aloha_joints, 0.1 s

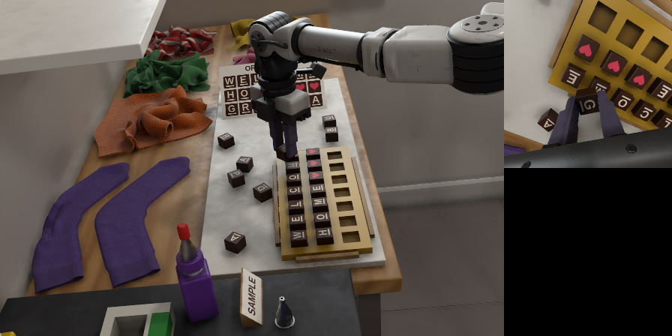R joints -70 86 94 102 95 87 -85, 718 166 72, 0 0 -100, -80 60 0, 25. Torso joints 687. Camera 485 1137 671, 25 -81 -54, -97 -22 -12
[-1.225, 1.500, 1.645, 1.780, 1.658, 1.516, -1.490, 0.23, 0.687]

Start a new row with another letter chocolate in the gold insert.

[-1.342, 1.520, 1.664, 1.824, 1.646, 1.493, -0.951, 0.20, 0.687]
